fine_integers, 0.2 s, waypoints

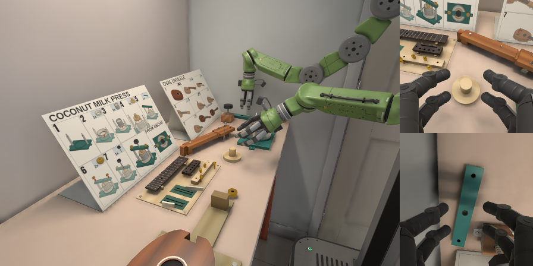R 578 -322 82, 2 -6 -100, -9 99 -6, 47, tips 18 -32 147, 18 31 147, -18 32 147, -18 -32 147. L 488 132 100, 78 13 -61, 16 -99 0, 45, tips 19 31 147, 18 -30 147, -18 -31 146, -18 31 146. Base. Camera 319 880 440, 38 -84 -40, -91 -41 -1
57825,-32155,8231,-1361,31156,-935,4745,1841,-3216,14691,1842,3129,14686,-1842,3175,14685,-1842,-3189,14674,48798,13231,10023,-27417,-2234,-13570,4528,1851,3079,14657,1842,-3049,14653,-1842,-3066,14637,-1842,3060,14637,0,0,0

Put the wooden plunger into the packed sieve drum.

59142,-32773,6716,1642,31329,-282,4773,1841,-3128,14643,1842,3164,14692,-1842,3210,14690,-1842,-3223,14680,48794,13231,10024,-27415,-2237,-13579,4521,1851,3077,14662,1842,-3132,14678,-1842,-3143,14661,-1842,3137,14661,0,-6,-1
